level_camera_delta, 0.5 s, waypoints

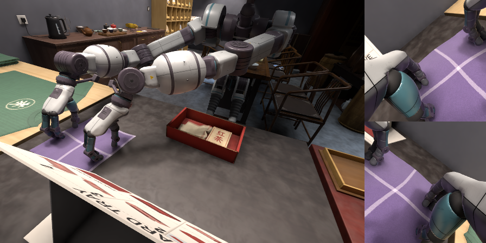R -409 430 517, 0 100 0, -30 0 -95, 46, tips 21 25 153, 30 91 154, 6 92 154. L -229 430 428, -1 100 0, 55 0 83, 46, tips 21 -24 153, 30 -91 155, 6 -91 154. Base. Camera 1271, 5 56 83, 100 -10 0

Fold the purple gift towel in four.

R500505499500500500485t501506500i500491500m500491500 L499505499500500500481t500492500i500510500m500510500 B500500500
